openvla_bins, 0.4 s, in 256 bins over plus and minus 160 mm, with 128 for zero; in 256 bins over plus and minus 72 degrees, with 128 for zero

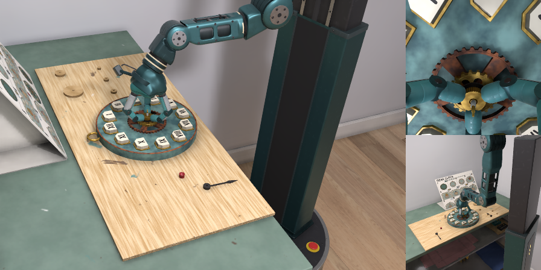R -148 -43 1454, -9 80 59, 82 -28 50, 20, tips 0 -18 135, 16 9 135, -15 9 136. Base. Camera 889, 9 -80 -60

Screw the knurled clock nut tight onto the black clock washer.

128 127 128 128 128 128 35 128 122 132 136 134 134 119 134 134 128 128 128
